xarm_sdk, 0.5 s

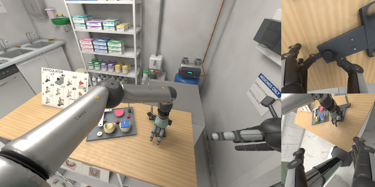R 393 -186 364, 20 64 -74, 42 -74 -52, 126, tips 0 -75 145, 23 74 147, 0 74 147, -23 74 147. L 602 6 33, -1 0 -100, 95 -32 -1, 28, tips 0 23 145, 23 -78 145, 0 -22 147, -23 -78 145. Base. Camera 139 18 696, 76 19 -62, 24 -97 0
right.set_servo_cartesian([392.6, -186.5, 364.4, -144.8, -24.7, 13.3])
right.set_gripper_position(850)
right.move_thumb(0.0, -75.3, 145.1)
right.move_index(23.0, 73.7, 146.7)
right.move_middle(0.0, 73.7, 146.7)
right.move_ring(-23.0, 73.7, 146.7)
left.set_servo_cartesian([602.4, 5.7, 32.6, -179.6, 0.1, 71.4])
left.set_gripper_position(186)
left.move_thumb(0.0, 23.0, 144.6)
left.move_index(23.0, -77.7, 144.9)
left.move_middle(0.0, -22.3, 146.9)
left.move_ring(-23.0, -77.7, 144.9)
base.move(0.0, 0.0, 0.0)

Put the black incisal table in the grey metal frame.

right.set_servo_cartesian([392.6, -186.7, 364.3, -144.8, -24.6, 13.3])
left.set_servo_cartesian([602.6, 5.5, 32.9, -179.7, 0.1, 71.4])
left.set_gripper_position(237)
left.move_thumb(0.0, 28.0, 144.7)
left.move_index(23.0, -77.4, 145.0)
left.move_middle(0.0, -26.8, 146.9)
left.move_ring(-23.0, -77.4, 145.0)
base.move(0.1, -0.1, 0.0)
